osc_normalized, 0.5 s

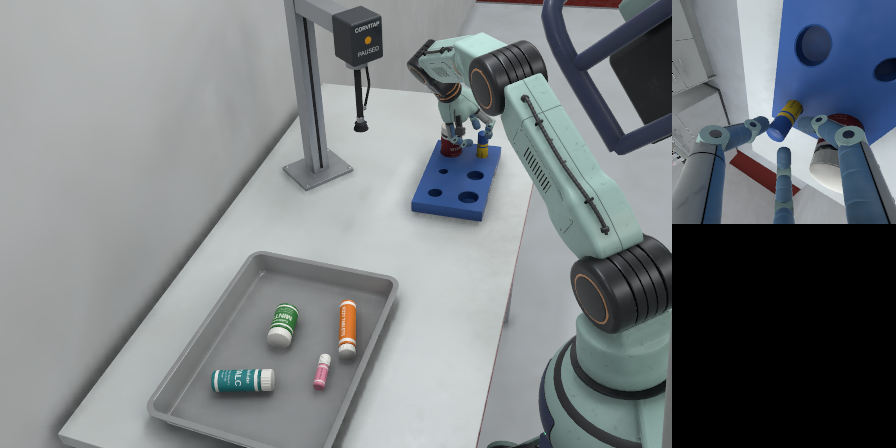R 209 -619 98, -42 -30 -86, 85 -45 -27, 38, tips 0 -28 147, 23 13 147, -24 14 146. Camera 176 775 950, 22 -75 -63, -97 -21 -8

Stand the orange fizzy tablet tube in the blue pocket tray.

[0.090, 0.394, 0.139, 0.124, 0.201, 0.447, 0.39, 0.000, 0.000, 0.000, 0.000, 0.000, 0.000, 0.000, 0.000, 0.000]
